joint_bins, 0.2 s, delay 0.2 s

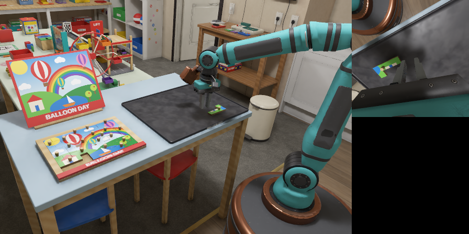R joints -50 -10 122 1 68 40, 360 364 848, -1 1 -100, -17 99 1, 22. Camera -649 838 1422, 82 -28 -50, -29 -96 6

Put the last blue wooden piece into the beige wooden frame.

136 126 132 128 126 112 50
